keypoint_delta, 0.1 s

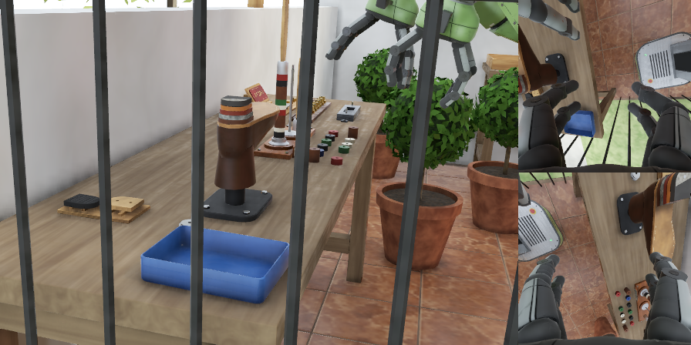R 213 119 1153, -29 96 5, -85 -28 44, 126, tips 18 -74 147, 18 74 147, -18 74 147, -18 -74 147. L 276 131 999, -19 95 24, 87 27 -41, 76, tips 18 46 146, 18 -46 147, -18 -46 147, -18 46 147. Base. Camera 1195, 1 28 96, 100 -4 0

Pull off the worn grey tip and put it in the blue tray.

R496502503501500500500501501i500500500m500500500 L496501503505502498497500502i500500500m500500500r500500500 B538478514
